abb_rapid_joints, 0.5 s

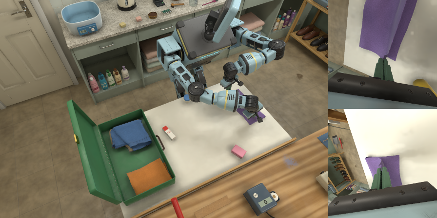R joints 118 2 -80 54 -82 76 -136, 620 76 59, -4 44 -90, 8 -89 -44, 3. L joints 135 17 -100 119 -79 90 106, 371 58 58, -2 19 -98, 10 -98 -19, 1. Torso joints 318. Base. Camera 1108 -740 1240, -54 23 -81, 43 90 -3
T_ROB_R: MoveAbsJ [117.6,2.1,-79.9,53.8,-81.7,76.0,-135.7], vmax, fine, tool0;
T_ROB_R: g_MoveTo 2.8;
T_ROB_L: MoveAbsJ [135.5,17.0,-99.7,119.0,-79.4,89.9,105.6], vmax, fine, tool0;
T_ROB_L: g_MoveTo 1.4;
Set_torso [317.8];
Set_base [0.0,0.0,0.0];

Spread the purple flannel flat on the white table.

T_ROB_R: MoveAbsJ [116.0,4.4,-81.2,56.0,-82.7,75.9,-136.9], vmax, fine, tool0;
T_ROB_R: g_MoveTo 5.6;
T_ROB_L: MoveAbsJ [133.4,13.1,-101.6,116.5,-81.8,87.0,107.4], vmax, fine, tool0;
T_ROB_L: g_MoveTo 0.0;
Set_base [0.1,0.0,0.0];
